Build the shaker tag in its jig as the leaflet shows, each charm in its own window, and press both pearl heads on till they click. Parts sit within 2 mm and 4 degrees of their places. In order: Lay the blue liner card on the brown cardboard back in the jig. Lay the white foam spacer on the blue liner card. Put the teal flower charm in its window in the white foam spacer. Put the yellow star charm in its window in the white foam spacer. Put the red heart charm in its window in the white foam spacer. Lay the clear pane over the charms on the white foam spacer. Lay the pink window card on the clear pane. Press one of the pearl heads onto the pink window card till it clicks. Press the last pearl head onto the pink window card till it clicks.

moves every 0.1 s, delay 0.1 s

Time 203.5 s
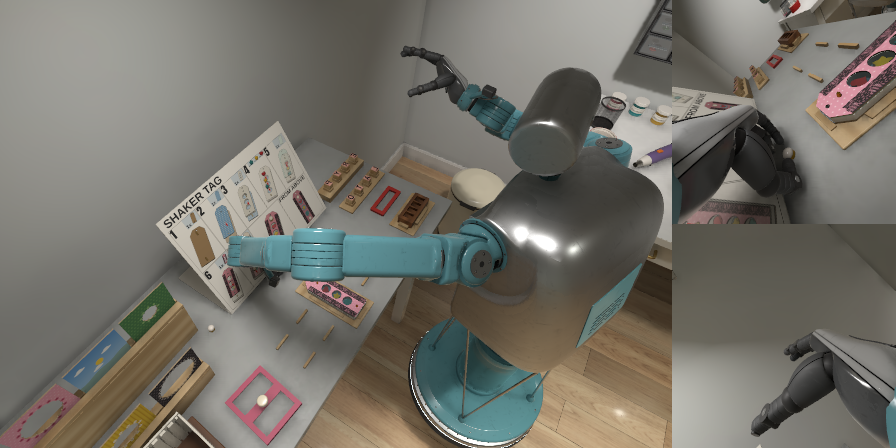C552 R543639470400495492494467594096t515488623i521606624m504606625e624697496 L467743400500600501445500417015t517474606i517432608m506457575e494651349

L500504500
hold
hold
Lt501499500i500502500
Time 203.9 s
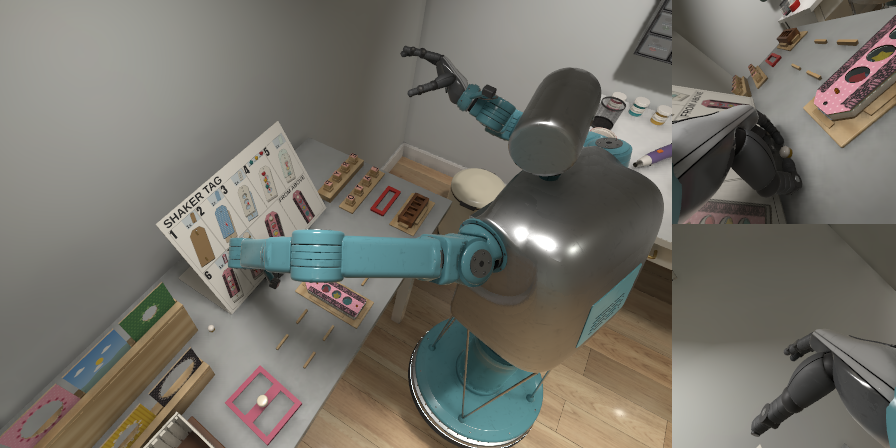C552 R543639470400495492494467594096t515488623i521606624m504606625e624697496 L467745400500600501445500417015t517474606i517432608m506457575e494652349

Lt501496500i501505500
hold
Lt500496500i500505500
Li500505500
Li500505500
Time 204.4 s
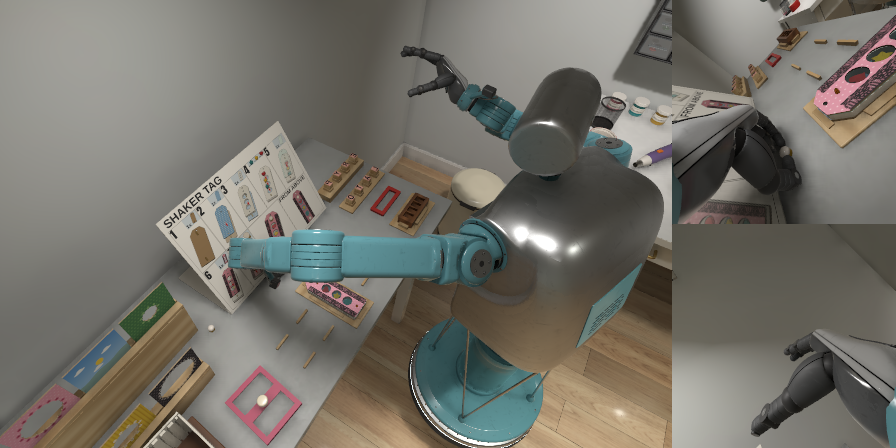C552 R543639470400495492494467594096t515488623i521606624m504606625e624697496 L467745400500600501445500417008t518470606i518437608m506457575e494652349

Lt500498500i501505500
Lt500497500i500503500
Lt500500499i500501499m500500499
Lt500498499i500503498m500500497
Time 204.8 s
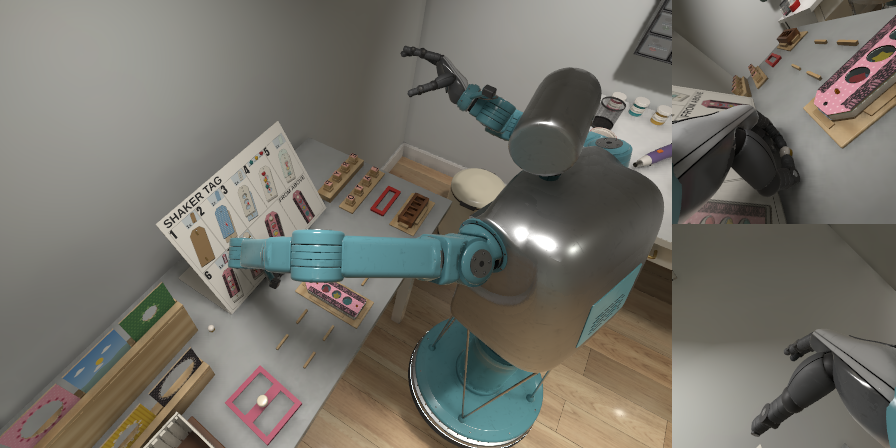C552 R543639470400495492494467594096t515488623i521606624m504606625e624697496 L467745400500600501445500417005t517468607i518441609m506457575e494652349

hold
Lt501496499i501504498m500500497
Lm500500497
Lm500500497
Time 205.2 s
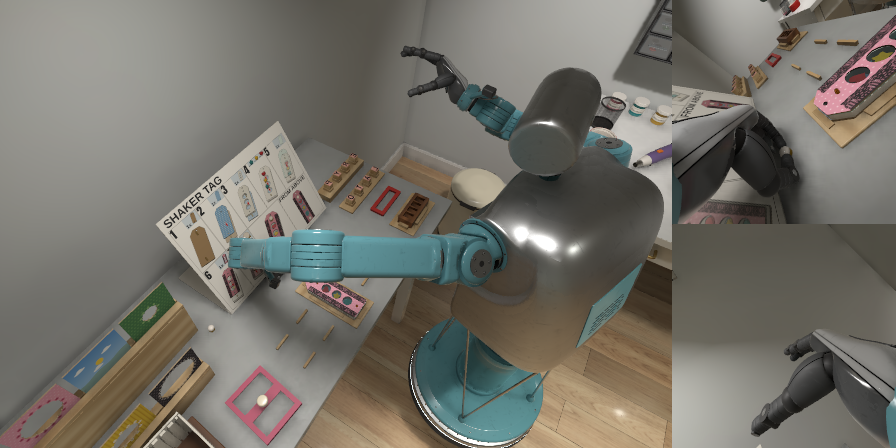C552 R543639470400495492494467594096t515488623i521606624m504606625e624697496 L467745400500600501445500417004t518468606i518441608m506456571e494652349

Lm500500497
Lm500500497
hold
Lm500500497
hold
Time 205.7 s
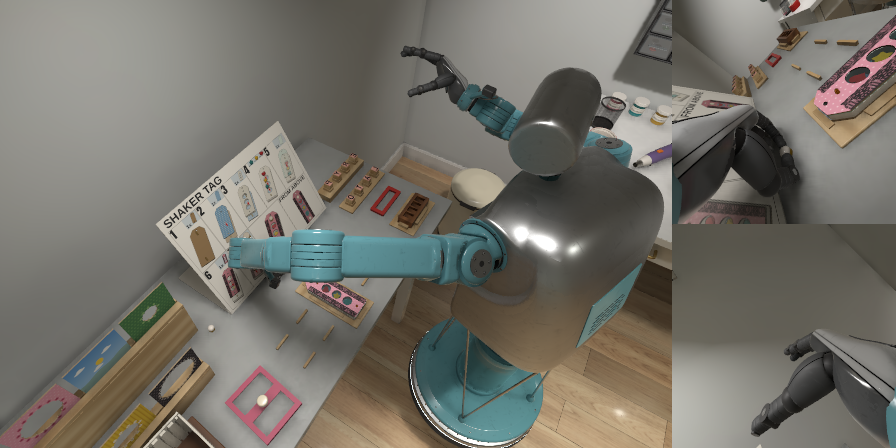C552 R543639470400495492494467594096t515488623i521606624m504606625e624697496 L467745400500600501445500417003t518467606i518441608m506456567e494652349

L500500500
L500492500
L501481500
L509471495500501502500
L521468487501502505500
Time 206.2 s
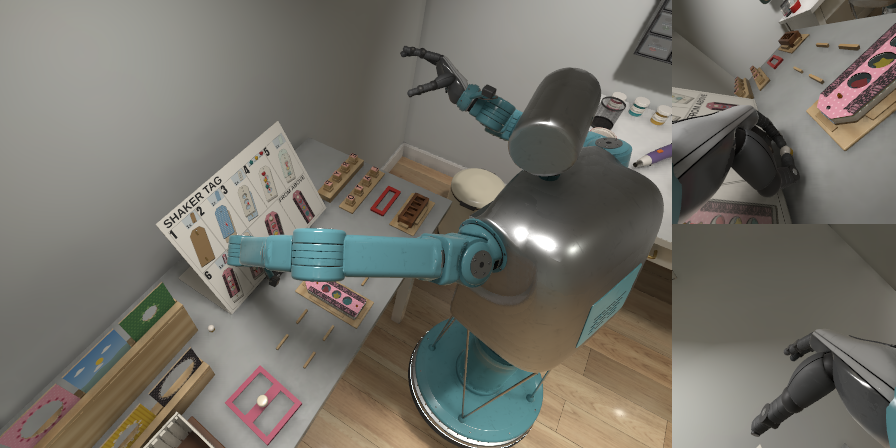C552 R543639470400495492494467594096t515488623i521606624m504606625e624697496 L467741400500600501445500417003t518467606i518441608m506456565e495649348

L534474478502503508500
L544484471503504509500
L548492469503505507500
L549496469501505504500
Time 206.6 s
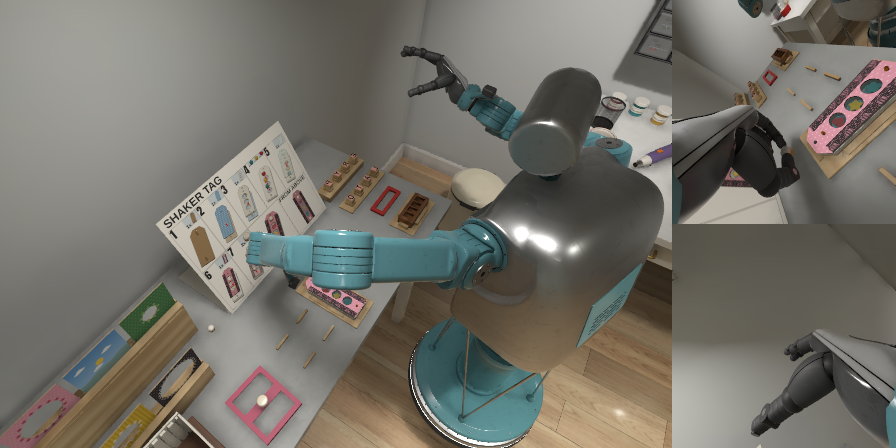C552 R543639470400495492494467594096t515488623i521606624m504606625e624697496 L480731392489599504442497419003t518467606i518441608m506456565e506635336

L548500469499505499500
L547504469497505494500
L544507470496505491500
L541509472496504490500
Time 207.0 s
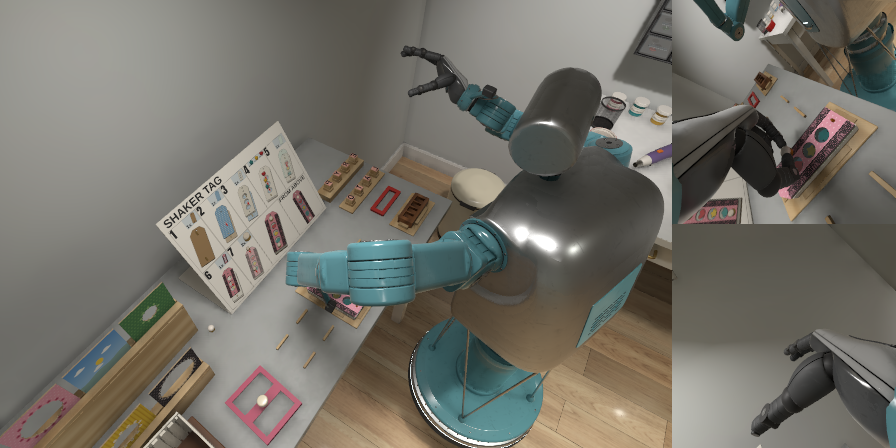C552 R544639470400495492494467594096t515488623i521606624m504606625e624697496 L501731379489599505436496423003t518467606i518441608m506456565e519628326

L529511481497503492500
L515513490498502495500
L506511496
hold
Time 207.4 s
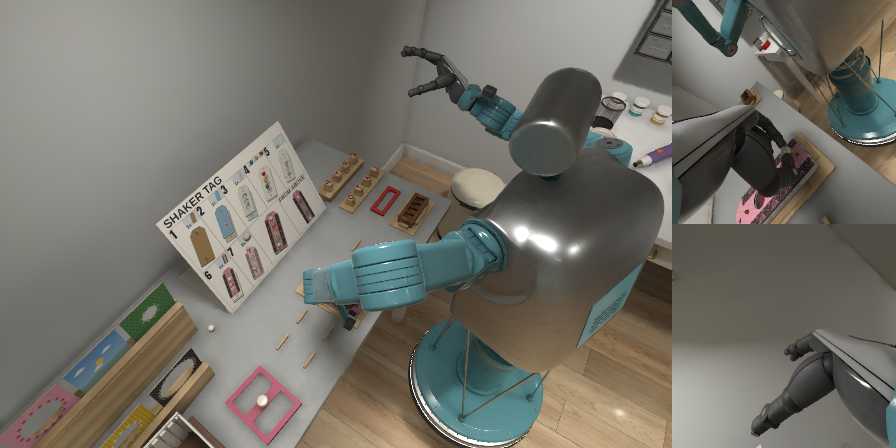C552 R544639470400495492494467594096t515488623i521606624m504606625e624697496 L514735370500600501433501426003t518467606i518441608m506456565e520628325

hold
hold
hold
L499501500
L499502500499500500500
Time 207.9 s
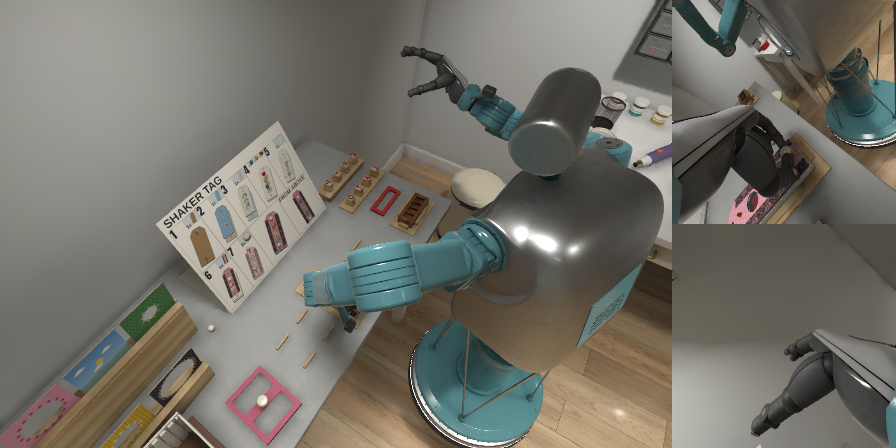C552 R543639470400495492494467594096t515488623i521606624m504606625e624697496 L514736370500600501433501426003t518467606i518441608m506456565e519629325

L500504501
L500505501
L500505500
L500505500
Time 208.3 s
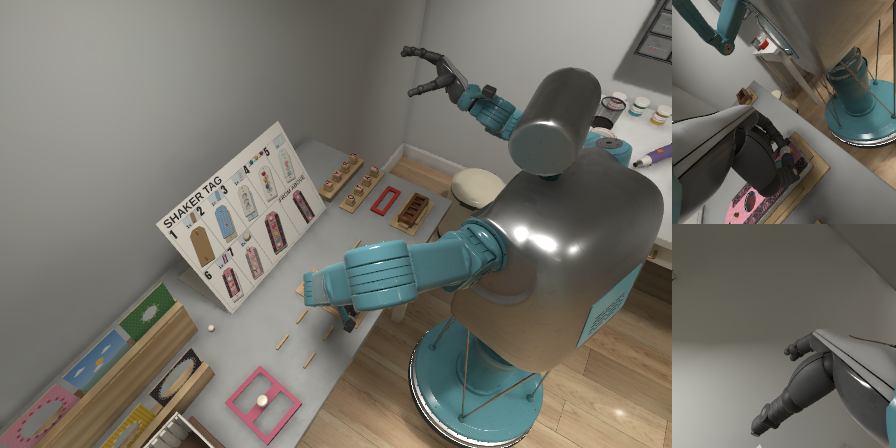C552 R543639470400495492494467594096t515488623i521606624m504606625e624697496 L514738370500600500433500426003t518467606i518441608m506456565e517630326

L500505500
L500500500
hold
hold
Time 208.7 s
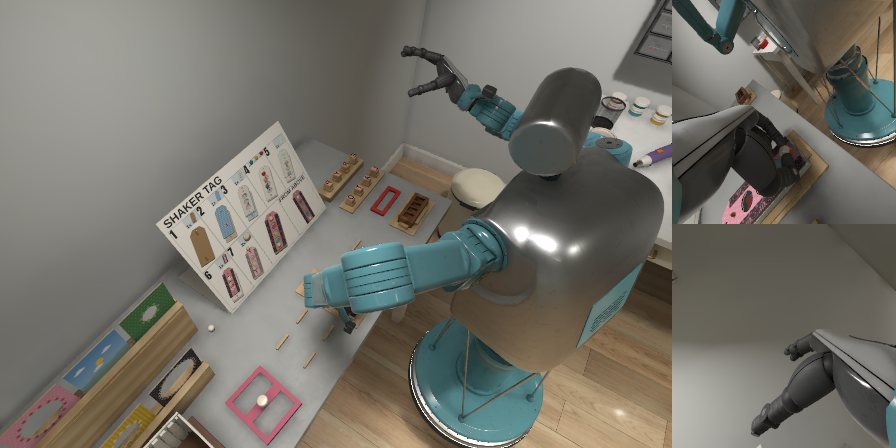C552 R543639470400495492494467594096t515488623i521606624m504606625e624697496 L514739370500600500433500426003t518467606i519441608m506456565e517630326

hold
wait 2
Li500505499m500499499
L500502500t500493496i501509496m500499500
L500503500t501488493i503514493
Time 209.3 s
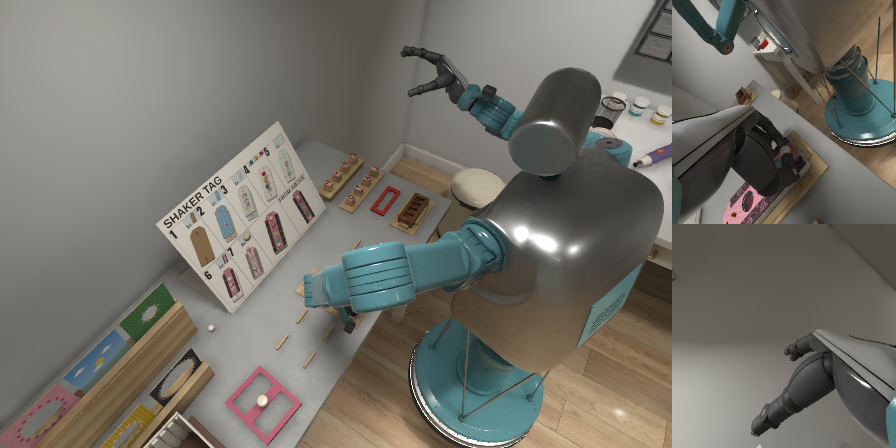C552 R543639470400495492494467594096t515488623i521606624m504606625e624697496 L514739370500600500433500426003t518467606i518441608m506456565e517630326

L499504500t501486492i503515491m500500499
L499504500t501485492i503516491
L500504500
L500504500m500499499
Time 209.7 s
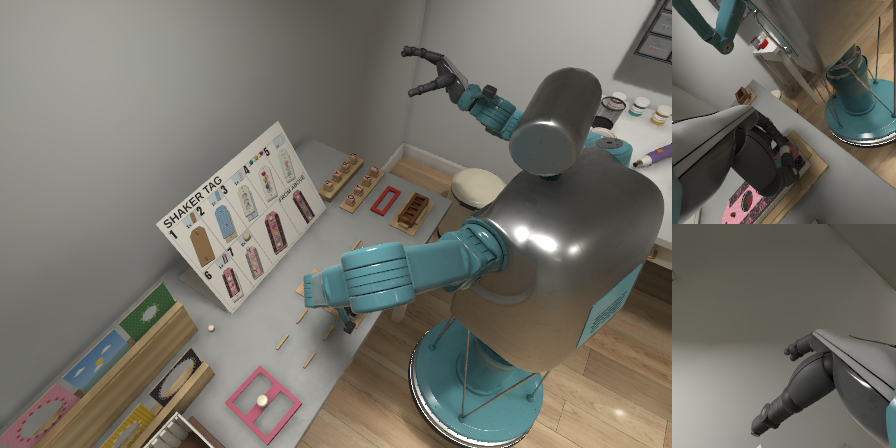C552 R544639470400495492494467594096t515488623i521606624m504606625e624697496 L514739370500600500433500426003t518467606i519441608m506456564e516631326

hold
hold
L500500500t501490496i501511495
L500501500t501498499i500503499
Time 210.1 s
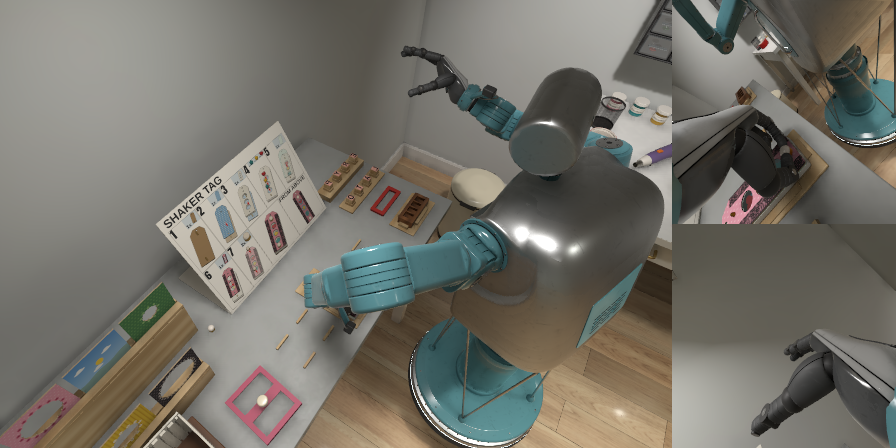C552 R544639470400495492494467594096t515488623i521606624m504606625e624697496 L514739370500600500433500426004t517467606i520441608m506455563e516631326

Lt501501500i500499500
Lt500502500i499498500
L500501500t500503500i500498500
Lt500503500i500497500
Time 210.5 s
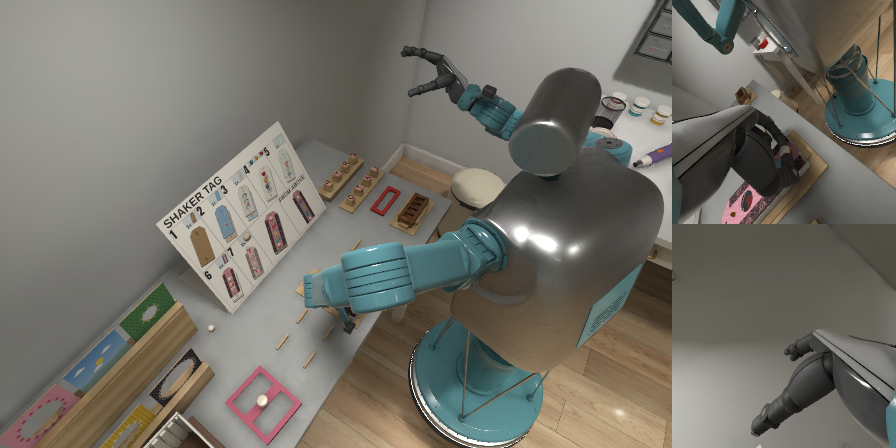C552 R543639470400495492494467594096t515488623i521606624m504606625e624697496 L514739370500600500433500426005t518468606i520440608m506455563e517631326

Lt499507500i499492499m500501503
L500499500t499506501m500502507
L498494499500498501500t500503500i498495499m500502507
L496489499500496501500i498499500m500501507
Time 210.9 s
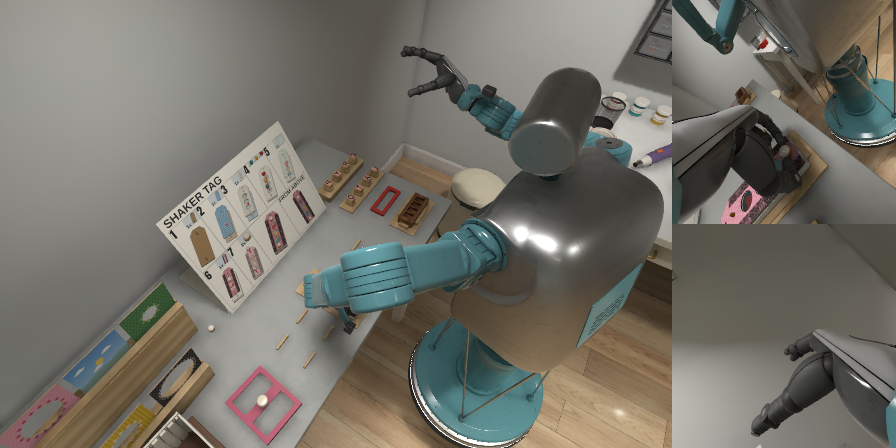C552 R543639470400495492494467594096t515488623i521606624m504606625e624697496 L514739370500600500433500426014t517474606i519433608m506456566e517631326

L492490498500491502500m500500505
L487495496499486503500
L481497494500484506500
L476496492500484509500
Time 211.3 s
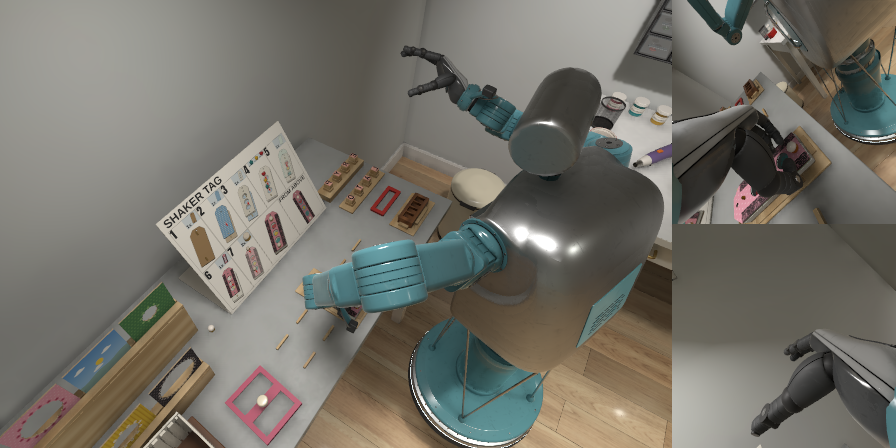C552 R543639470400495492494467594096t515488623i521606624m504606625e624697496 L510736369497600499443498418015t517474606i517432608m506457573e521627324

L471495491501487512500m500500501
L466495490502490515500
L463496489502492517500
L463495488502493517500
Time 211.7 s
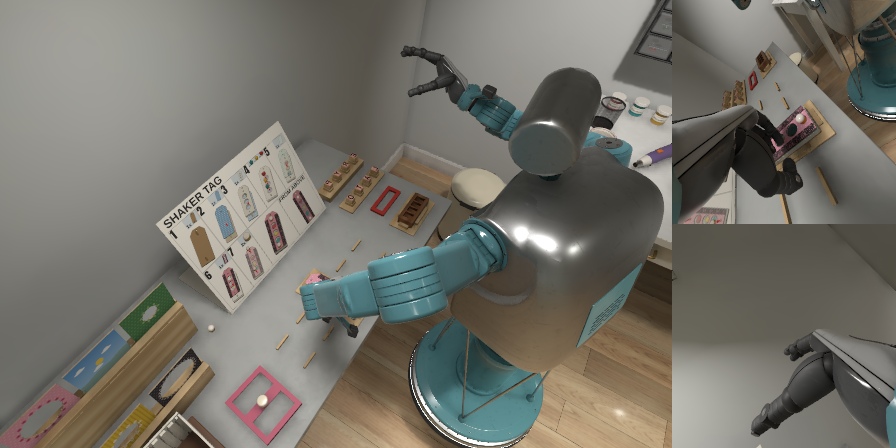C552 R543639470400495492494467594096t515488623i521606624m504606625e624697496 L498734365481598499460491409015t517474606i517432608m506457574e527627320

L461495488502493517500
L458494488502491516500
L455494487502489513500
L452494486502488510500
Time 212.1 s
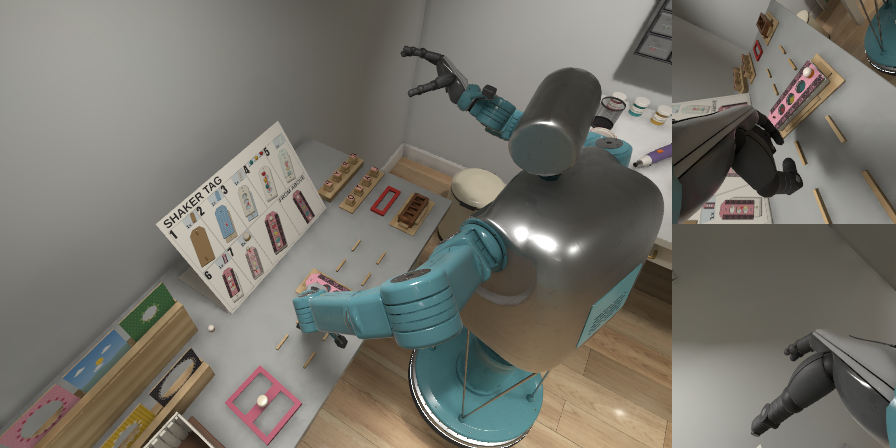C552 R544639470400495492494467594096t515488623i521606624m504606625e624697496 L480731360458591498474486404015t517474606i517432608m506457574e531630313

L450493486503486505500
L449492487504484500500
L452493487504484495500
L457493489504485492500
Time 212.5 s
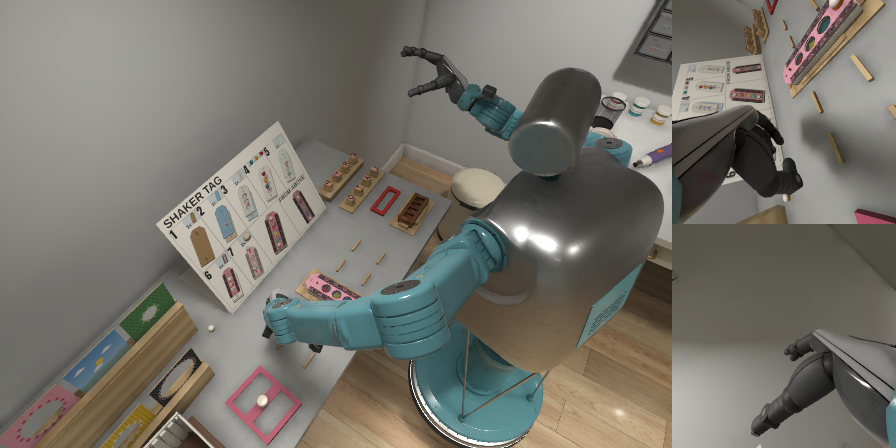C552 R543639470400495492494467594096t515488623i521606624m504606625e624697496 L459728354453588492495489401015t517474606i517432608m506457574e526634313

L460494490504486490500
L462495490504486490500
L463497491505485490500
L465500493505485491500
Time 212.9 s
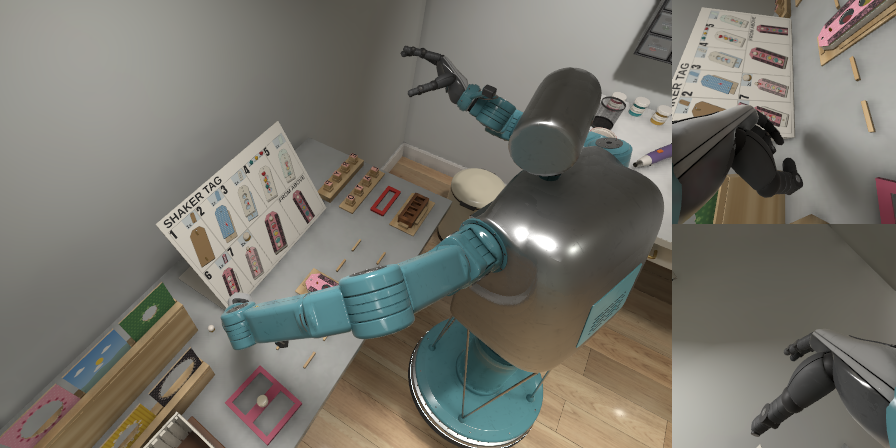C552 R543639470400495492494467594096t515488623i521606624m504606625e624696496 L442726349468594489515494401015t517474606i517432608m506457574e515637321

L470511500504484495500
L476523506503484498500
L484528510502487501500
L490527512501492502500
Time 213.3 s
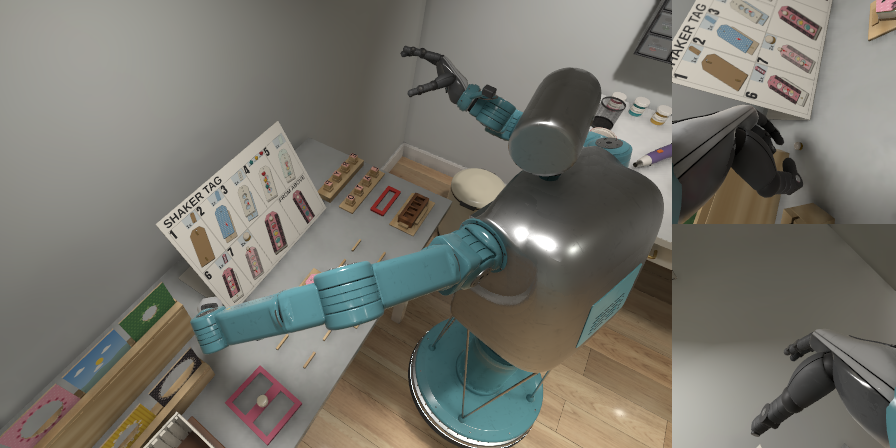C552 R543639470400495492494467594096t515488623i521606624m504606625e624696496 L430730348479597490537498407015t517474606i517432608m506457574e506645326

L494522511500496502500
L495517508
L497509504
hold
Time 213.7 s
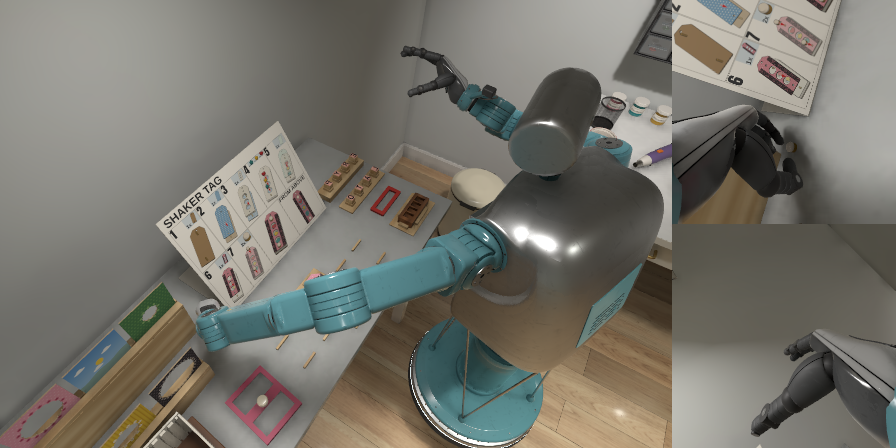C552 R543639470400495492494467594096t515488623i521606624m504606625e624696496 L426740352479597488544499410015t517474606i517432608m506457574e502652327

hold
hold
hold
L499500501
L498500503501500500500
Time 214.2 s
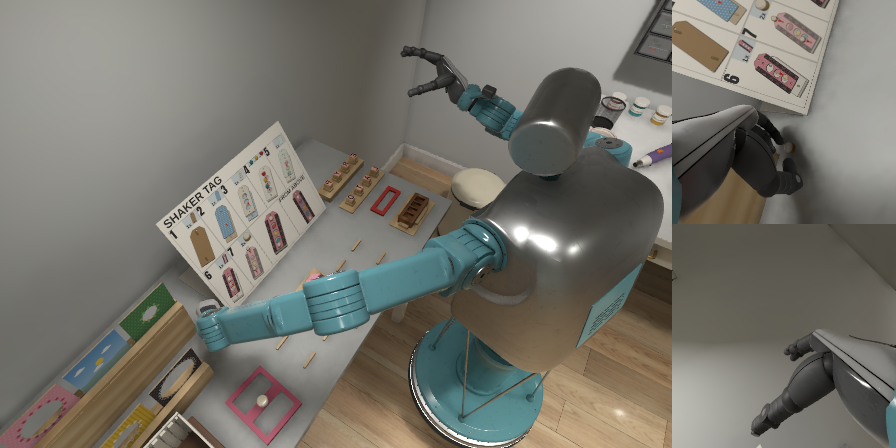C552 R543639470400495492494467594096t515488623i521606624m504606625e624697496 L426741353478597488544499410015t517474606i517432608m506457574e502652327

L497501504
L496501505
L496501505
L497502504
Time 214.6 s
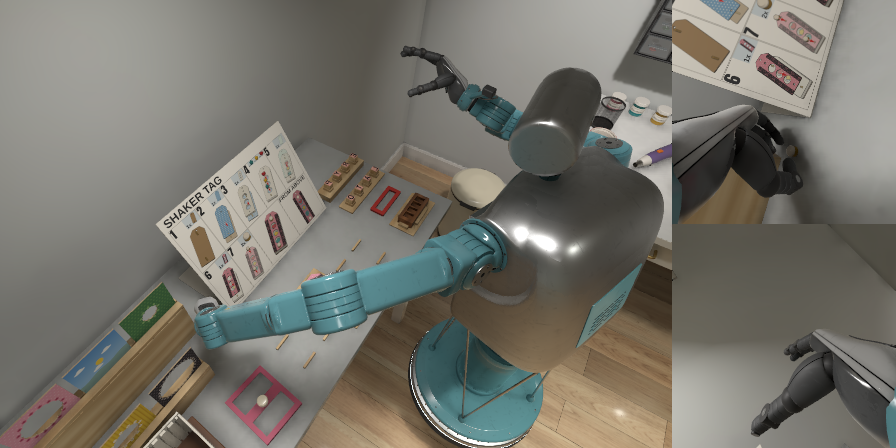C552 R543639470400495492494467594096t515488623i521606624m504606625e624697496 L425741354478597489544500410015t517474606i517432608m506457574e501653328

L497503503
L498504502
L499505501
L500505500
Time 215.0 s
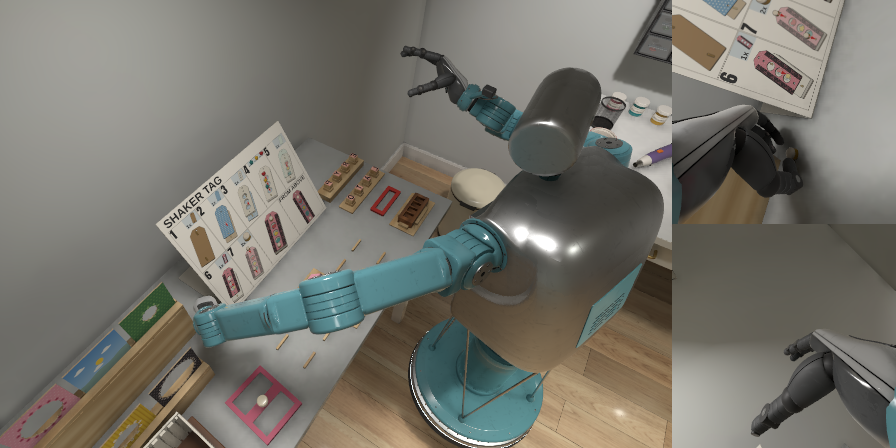C552 R543639470400495492494467594096t515488623i521606624m504606625e624697496 L424742356478597489544500410015t517474606i517432608m506457574e500655329

L500505500
L500505500
hold
hold
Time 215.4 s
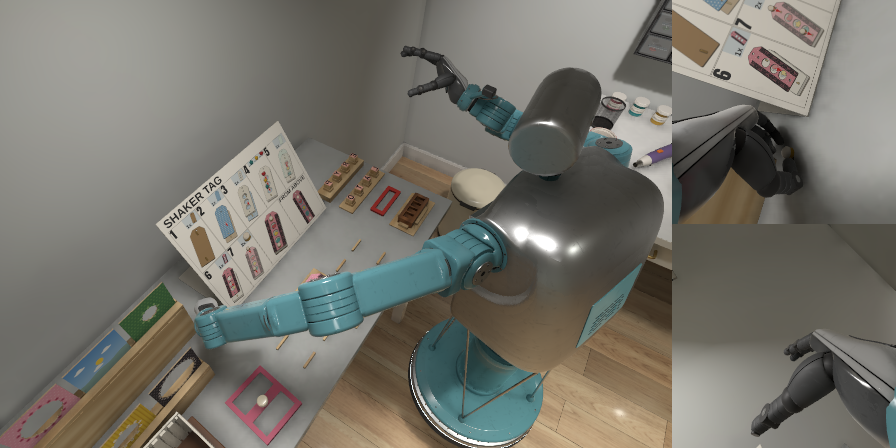C552 R543639470400495492494467594096t515488623i521606624m504606625e624697496 L424744356478597489544500410015t517474606i517432608m506457574e500657329

hold
Lt500496500i500504500
Li500505500
Lt500496500i501505500
Lt500497500i501505500
Li501505500
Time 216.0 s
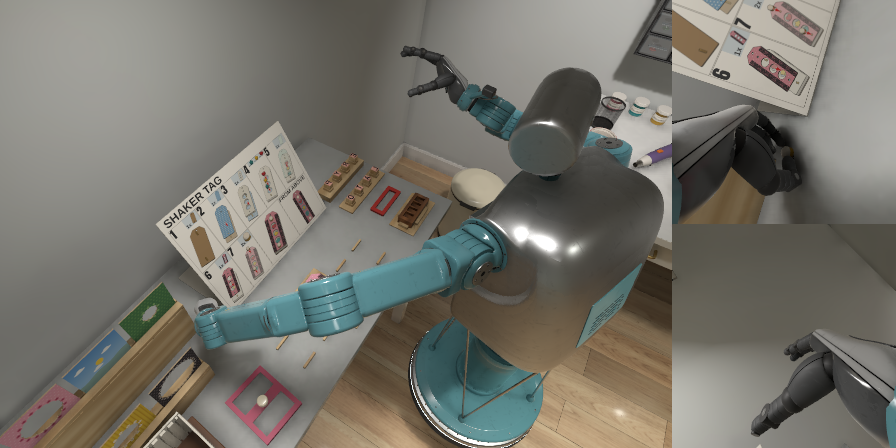C552 R543639470400495492494467594096t515488623i521606624m504606625e624697496 L424744356478597489544500410009t518471606i518436608m506457574e500657329

Lt500498500i500505500
Lt500498500i500505500
Lt500501500i500501500
Lt500499499i500502498m500500498
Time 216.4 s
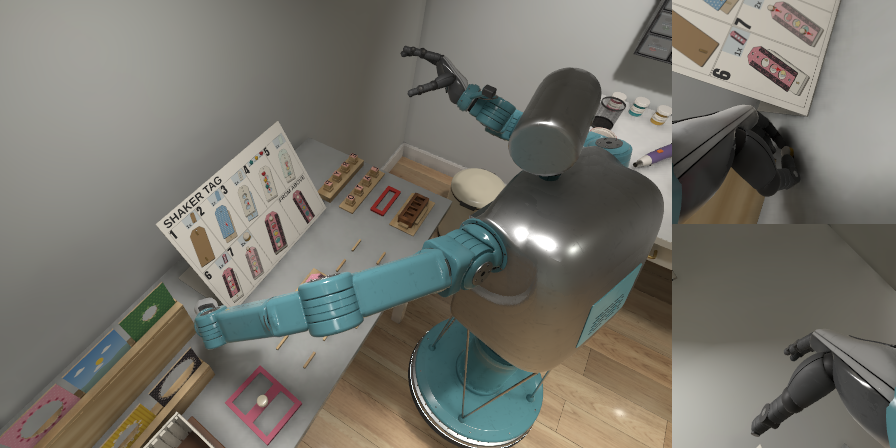C552 R543639470400495492494467594096t515488623i521606624m504606625e624697496 L424744356478597489544500410005t517469606i518441608m506457574e500657329

Lt501498499m500500497
Lt501496498i501504498m500500497
Lt500497499m500500497
Lm500500497
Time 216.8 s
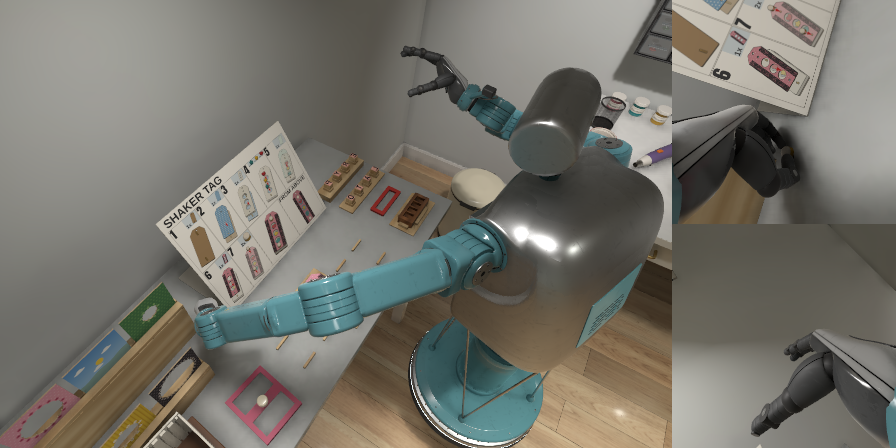C552 R543639470400495492494467594096t515488623i521606624m504606625e624697496 L424744355478597489544500410004t518468606i518441607m506457572e500657329

Lm500500497
Lt500500499i500503499m500500497
hold
hold
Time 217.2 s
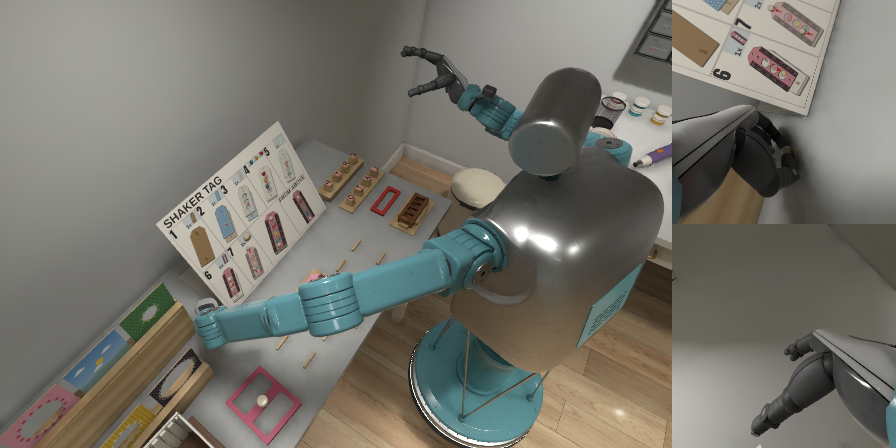C552 R543639470400495492494467594096t515488623i521606624m504606625e624697496 L424744356478597489544500410003t518467606i518441608m506457568e500657329

L501492499501502500500t500499500
L503484497500505500500
L510481492499509501500
L517482487498514503500
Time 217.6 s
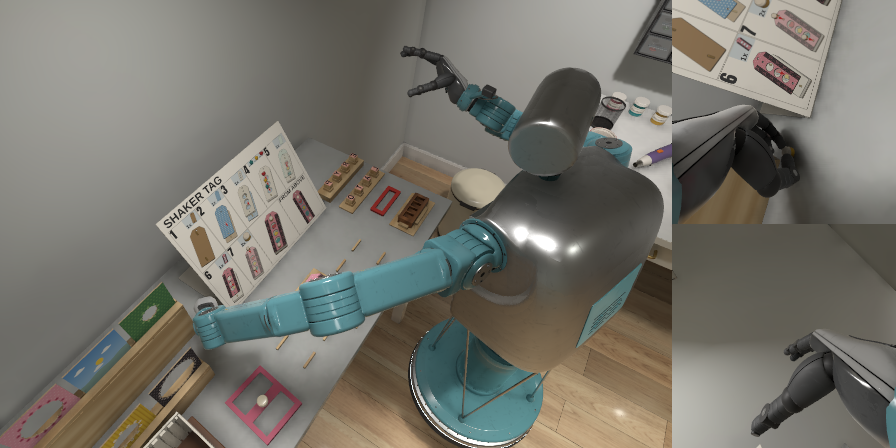C552 R543639470400495492494467594096t515488623i521606624m504606625e624697496 L424741355478597490541500409003t518468606i518442608m507457567e501655328

L522483483497517505500
L526485480495517506500
L529487480494516506500
L531488482494516506500
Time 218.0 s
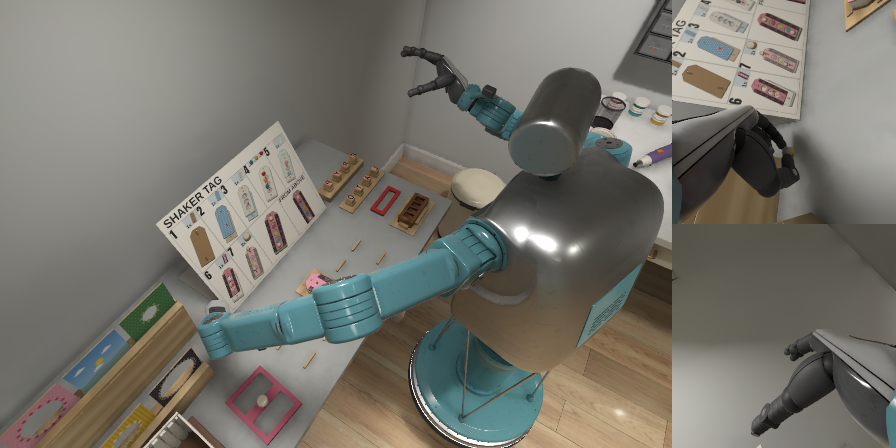C552 R543639470400495492494467594096t515488623i521606624m504606625e624697496 L433734348469595492520498402003t518468607i518442608m507457567e508647322

L537489490495517506500t500497499i501504499m500499500
L543490501496516504500t500497498m500499499
L546494516498513500500t500496498m500499498
L544498528500509497500e517484497
